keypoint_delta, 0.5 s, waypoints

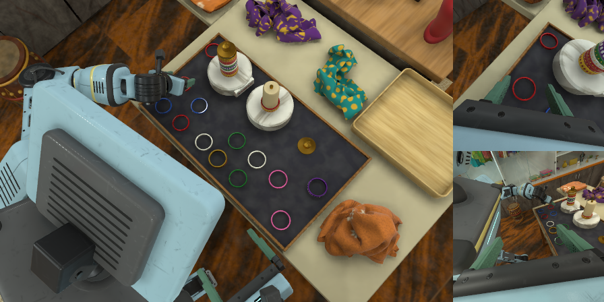R -54 648 -10, -57 40 72, 79 3 61, 110. L -236 944 547, 24 78 58, 92 -1 -38, 72. Base. Camera 1004, -8 95 29, 100 9 0

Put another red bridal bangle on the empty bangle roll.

R500500500 L497507502499501501499501500 B500500500
